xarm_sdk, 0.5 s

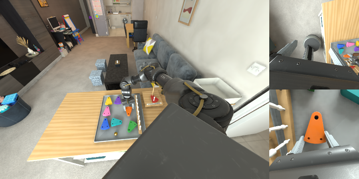R 485 -358 21, -15 8 -99, 44 90 0, 67. L 450 299 429, 0 0 -100, 44 -90 0, 110. Base. Head -45 45. Camera 108 -58 757, 50 -50 -71, -71 -71 0
right.set_servo_cartesian([485.0, -358.4, 21.2, 179.8, -9.8, 153.8])
right.set_gripper_position(516)
left.set_servo_cartesian([450.4, 299.4, 429.2, 179.8, 0.1, 26.3])
left.set_gripper_position(850)
base.move(0.0, 0.0, 0.0)
head.move(-45.0, 44.9)

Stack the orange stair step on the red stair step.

right.set_servo_cartesian([473.9, -382.4, 116.1, 179.8, -9.6, 143.3])
right.set_gripper_position(393)
left.set_servo_cartesian([450.4, 299.5, 429.2, 179.8, 0.1, 26.3])
